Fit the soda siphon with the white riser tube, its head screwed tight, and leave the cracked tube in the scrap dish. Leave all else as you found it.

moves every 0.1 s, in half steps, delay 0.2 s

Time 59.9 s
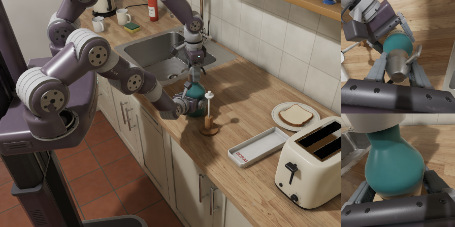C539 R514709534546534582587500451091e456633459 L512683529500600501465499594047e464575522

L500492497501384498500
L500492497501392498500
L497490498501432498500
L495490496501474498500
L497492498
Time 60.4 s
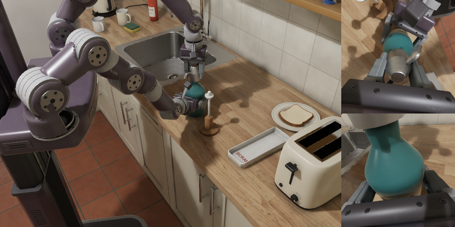C539 R514709534546535582587500451091e456633459 L512682530500600500401500517047e463575522

L497496498500500500500
hold
hold
hold
hold
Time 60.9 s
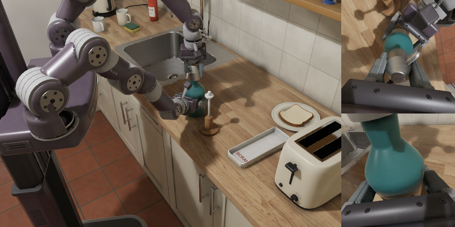C539 R514709534546534582587500451091e456633459 L512682530501600501400501506047e463574522

L498496496
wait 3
L497478498
R497498498500500500510 L496458499
L495446506500496500500
L495446519500488497500
L493456551501470493500
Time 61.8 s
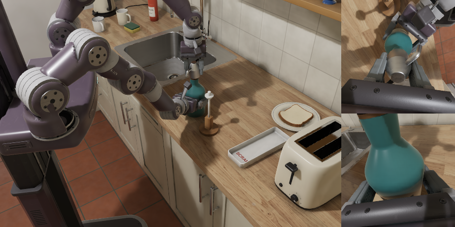C539 R514709534546535582587500451094e456633459 L512677529501600501400501506047e461571522

R500492497 L491470579500454487500
R497468495 L491482589500442484500
R493440489 L492486588500434484500
R489416481499500502500 L495488577497432485500
R487402477495500503500 L497490569497432485500
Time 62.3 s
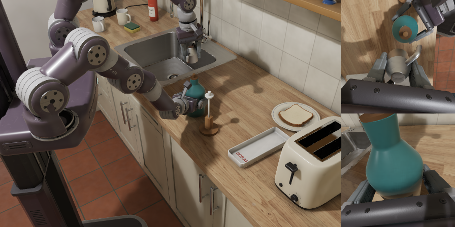C539 R514707534546535582587500451094e456631459 L511668544509600501404509475047e454565529

R486398476491500505500 L499492560497430485500
R486402476487500507460 L501494554495430483500
R489410479487500507460 L503496548494430482500
R491426483488500506476 L505498545494432482500
R493456489 L507498539494432482500
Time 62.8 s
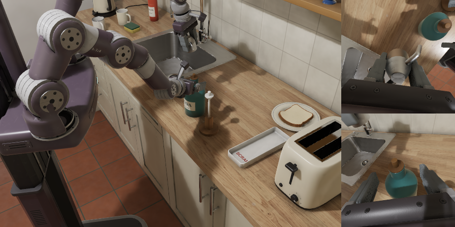C539 R511683528545541579587500450074e452605454 L511667563520598506439517423047e451565536

L507500536494432482500
L505500529494440485500
L505500522494452488500
L501498511498470493500
hold
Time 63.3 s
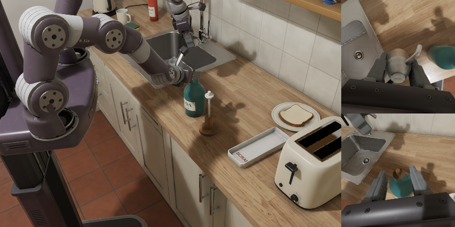C539 R510673526544547577587500450050e450594452 L513667574529595514496516401047e450566540

hold
hold
hold
hold
R506506512500500500495
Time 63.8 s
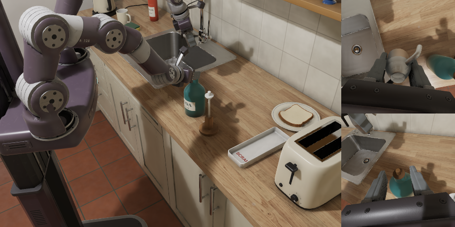C539 R510673526544547577587500450050e450594452 L513667575530594517510515402047e450566540

R512516527
R517522534500500500495
R516518531
R509510517500500500495
hold
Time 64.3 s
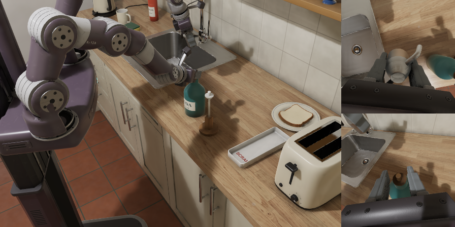C539 R513677532544547577587500451040e452599455 L513667575530594517510515402047e450566540

R497496498500500500495
hold
R497498498500500500495
hold
R498498499500500500495
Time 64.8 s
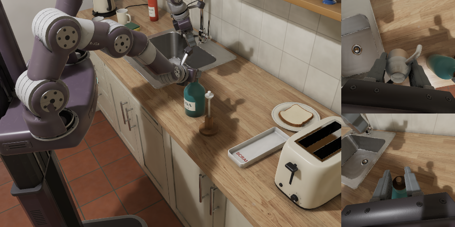C539 R514678534543547577587500451025e453601457 L513667575530594517510515402047e450566540

hold
R498498496501500498495
hold
R497498498500500500496
hold
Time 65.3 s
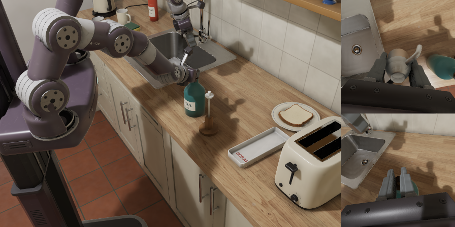C539 R514678534544547577587500451015e453601457 L513667575530594517510515402047e450566540

R498498499500500500497
hold
hold
R498496496
R498480496
R498458499
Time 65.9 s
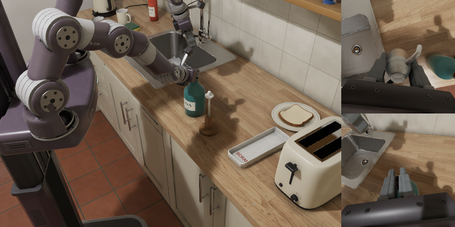C539 R514678534544547577587500451011e453601457 L513667575530594517510515402047e450566540

R498428499500500500497
R498402499
R500386497
R500382497
R501382498
